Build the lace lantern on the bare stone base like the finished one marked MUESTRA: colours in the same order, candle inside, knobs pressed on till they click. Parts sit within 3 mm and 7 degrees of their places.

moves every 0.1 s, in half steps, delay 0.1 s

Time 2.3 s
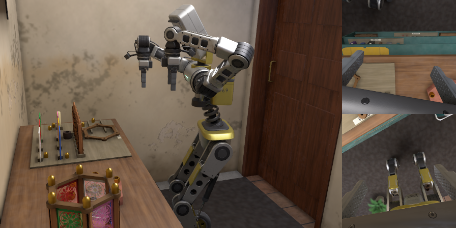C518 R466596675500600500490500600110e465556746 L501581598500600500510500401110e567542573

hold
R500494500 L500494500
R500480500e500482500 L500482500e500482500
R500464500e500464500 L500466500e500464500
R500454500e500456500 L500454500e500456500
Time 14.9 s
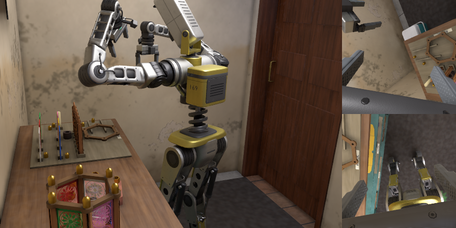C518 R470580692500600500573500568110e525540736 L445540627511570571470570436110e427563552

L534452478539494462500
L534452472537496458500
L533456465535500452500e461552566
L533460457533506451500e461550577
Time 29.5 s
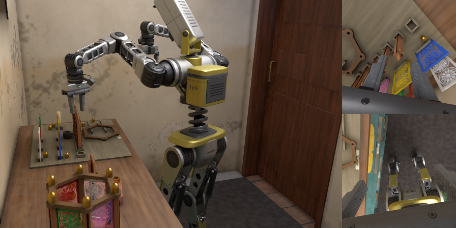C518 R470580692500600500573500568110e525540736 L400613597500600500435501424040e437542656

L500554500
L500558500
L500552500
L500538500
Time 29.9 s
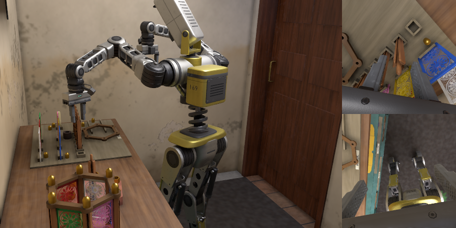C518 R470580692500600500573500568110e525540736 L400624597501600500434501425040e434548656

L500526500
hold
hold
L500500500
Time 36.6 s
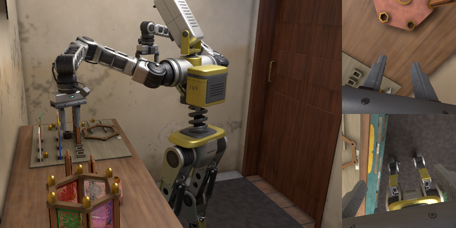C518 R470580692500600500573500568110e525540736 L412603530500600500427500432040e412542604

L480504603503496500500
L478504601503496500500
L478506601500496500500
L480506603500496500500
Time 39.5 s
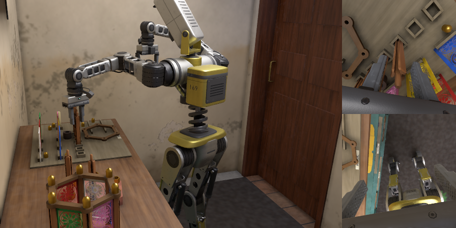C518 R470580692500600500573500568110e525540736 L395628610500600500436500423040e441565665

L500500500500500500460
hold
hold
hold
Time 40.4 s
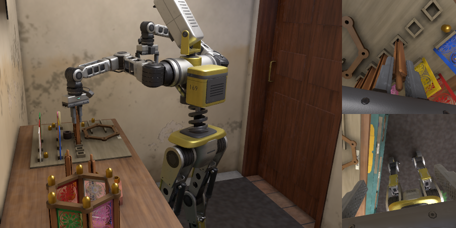C518 R470580692500600500573500568110e525540736 L396623609500600500436500423018e441562665

L523448458500502500500
L536462434501504499500
L545482414500504500500
L550494405500504500500
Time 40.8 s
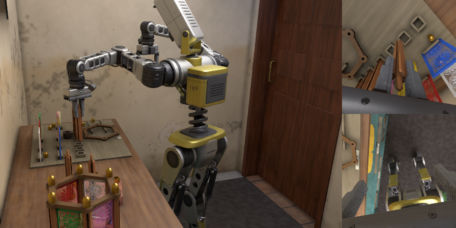C518 R470580692500600500573500569110e525540736 L403616596500600500434500425018e435556660

L551496403
L551496403499504499500
L553494405499506499500
L553494405
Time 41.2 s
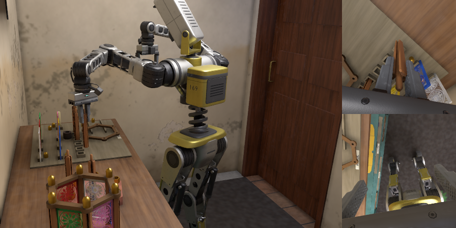C518 R470580692500600500573500568110e525540736 L415615575501600501432501427018e422553646

L551496403499504501500
L551496403499504501500
L551494403500504500500
L551494403500504500500
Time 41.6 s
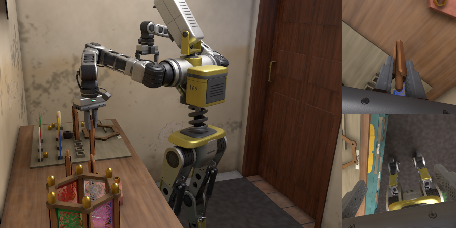C518 R470580692500600500573500568110e525540736 L428614550500600501429501429018e412550623

L550496405500504500500
L550496405499504499500
L551496403497504500500
L553496405499504501500
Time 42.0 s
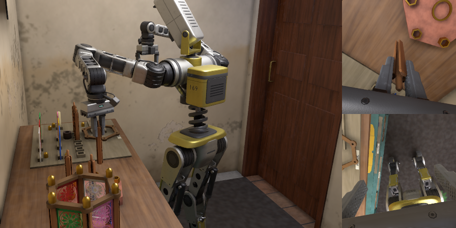C518 R470580692500600500573500568110e525540736 L439613529500600501427500432018e409550597

L553494405500504500500
L551494403499504499500
L550496405497504500500
L550500407499504501500
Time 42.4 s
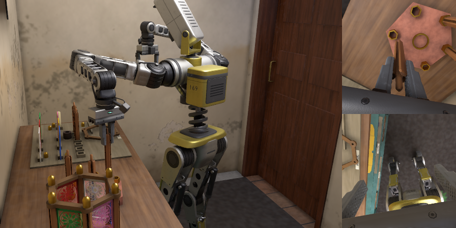C518 R470580692500600500573500568110e525540736 L450612508500600500425501434018e414555573

L547502413
L532512438499502501500
L518518466
L506512486
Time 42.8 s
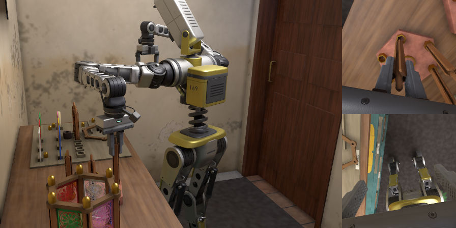C518 R470580692500600500573500568110e525540736 L457614496500600501424500435018e421561559

hold
hold
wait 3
L499500501
hold
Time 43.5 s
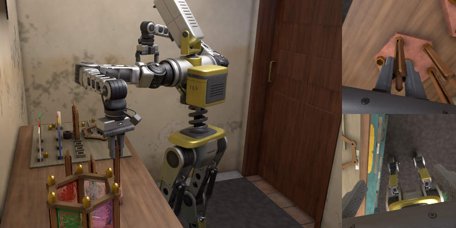C518 R470580692500600500573500568110e525540736 L457615496500600500424500435018e421561559

hold
hold
L497508500
L496516501501502499500
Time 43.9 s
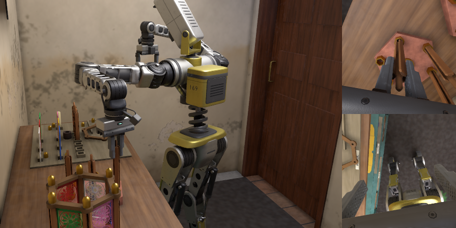C518 R470580692500600500573500569110e525540736 L456616496500600500424500435018e421561559

L496522501
L499524499500500500500
L500524500
L501522501
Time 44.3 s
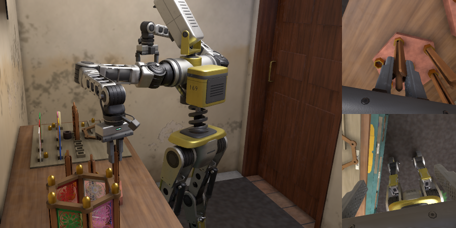C518 R470580692500600500573500569110e525540736 L456621496500600500424500435018e421561559

hold
L499504501
hold
hold
L500504500501500501517
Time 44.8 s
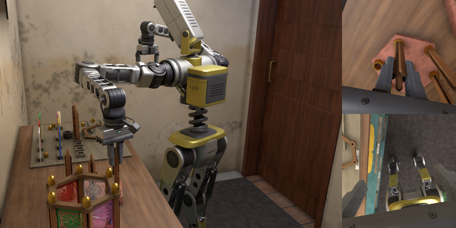C518 R470580692500600500573500568110e525540736 L456622496500600500424500435018e421561559

hold
hold
hold
L500490500
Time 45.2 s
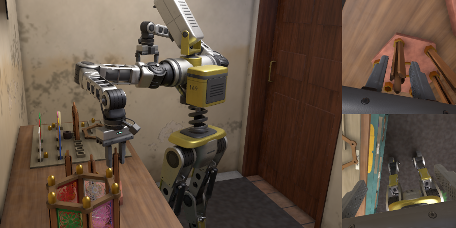C518 R470580692500600500573500568110e525540736 L456622496500600500424500435035e421561559

L500474500
L497452503
L494430508
L487432527500500500505
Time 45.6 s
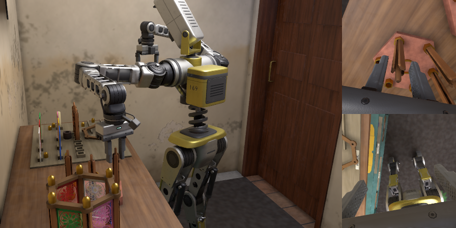C518 R470580692500600500573500568110e525540736 L455612497500600500424500435035e421560560

L475454552500498500500
L462476573
L456492587501496499500
L453498593501496499500
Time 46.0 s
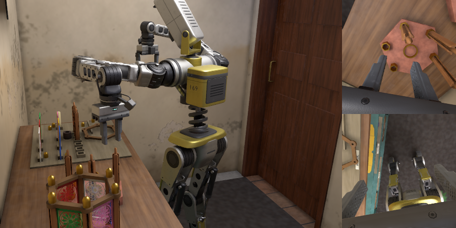C518 R470580692500600500573500568110e525540736 L449606509500600500425500434040e414554575

L452500594
L453502595501498499500
L453502595500496500500
L452500594500496500500
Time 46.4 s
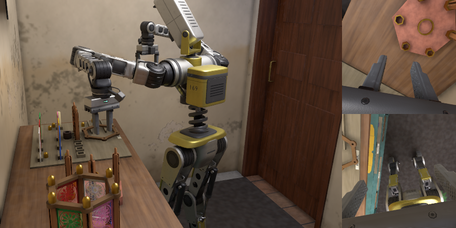C518 R470580692500600500573500568110e525540736 L437606533500600500426500432040e409550599

L452500594501496499500
L452500594e511518612
L452500594501496501500e521518608
L452500594
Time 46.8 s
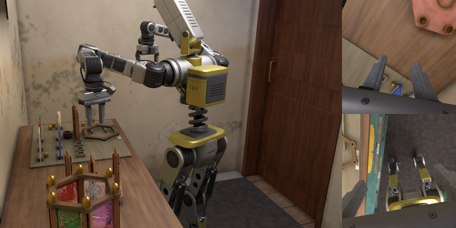C518 R470580692500600500573500568110e525540736 L426606554500600500428500430040e412553625

L452500594500498500500
L452500594501496499500
L452502594
L450500593501496501500
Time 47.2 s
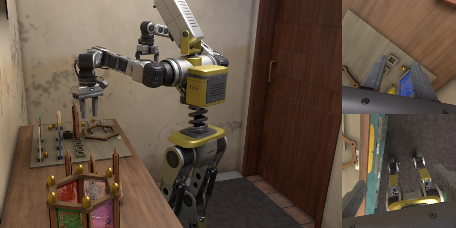C518 R470580692500600500573500568110e525540736 L416606575501600500430501429040e422558646

L450500595
L452500594500498500500
L452502594500496500500
L452502594
